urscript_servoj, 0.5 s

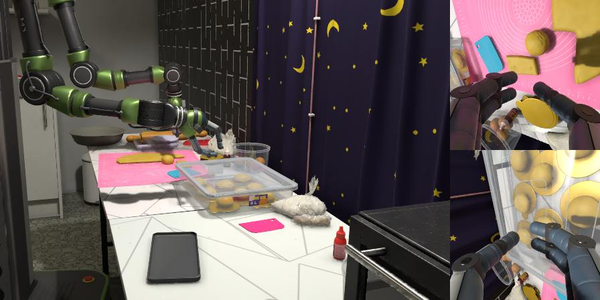R joints 16 1 84 82 -31 94, 644 -270 904, 64 18 -74, -72 -20 -67, 13, tips 0 -16 145, 12 14 147, -12 14 147. L joints -1 7 91 -12 -94 -90, 522 174 874, 6 -47 -88, 2 88 -47, 20, tips 0 19 145, 12 -18 146, -12 -18 146. Torso joints 721. Base. Camera 535 -1700 1232, 9 97 -22, 100 -9 1
servoj([0.2740, 0.0196, 1.4701, 1.4335, -0.5479, 1.6425]) # right
rq_move(229) # right
set_thumb([0.000, -0.016, 0.145]) # right
set_index([0.012, 0.014, 0.147]) # right
set_middle([-0.012, 0.014, 0.147]) # right
servoj([-0.0116, 0.1191, 1.5873, -0.2126, -1.6473, -1.5624]) # left
rq_move(215) # left
set_thumb([0.000, 0.019, 0.145]) # left
set_index([0.012, -0.018, 0.146]) # left
set_middle([-0.012, -0.018, 0.146]) # left
set_torso([0.721])
set_base([0.000, 0.000, 0.0000])

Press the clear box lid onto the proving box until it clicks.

servoj([0.3003, -0.0283, 1.5625, 1.3714, -0.5817, 1.7160]) # right
rq_move(211) # right
set_thumb([0.000, -0.020, 0.145]) # right
set_index([0.012, 0.018, 0.147]) # right
set_middle([-0.012, 0.019, 0.147]) # right
servoj([-0.0118, 0.1205, 1.5849, -0.2131, -1.6464, -1.5618]) # left
rq_move(214) # left
set_base([0.000, 0.000, 0.0001])
